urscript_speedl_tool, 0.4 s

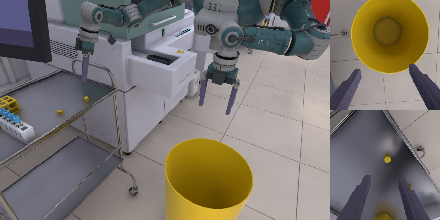R -293 386 761, -24 97 -7, 30 0 -95, 46. L 181 388 581, 0 100 0, 87 0 -49, 80. Camera 1250, 3 58 82, 100 -5 0

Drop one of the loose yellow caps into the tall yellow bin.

speedl(in_tool([0.020, 0.001, 0.073, 0.00, 0.00, 0.00]), a=5) # right
rq_move(108) # right
speedl(in_tool([0.000, 0.000, 0.077, 0.00, 0.00, 0.00]), a=5) # left
rq_move(0) # left
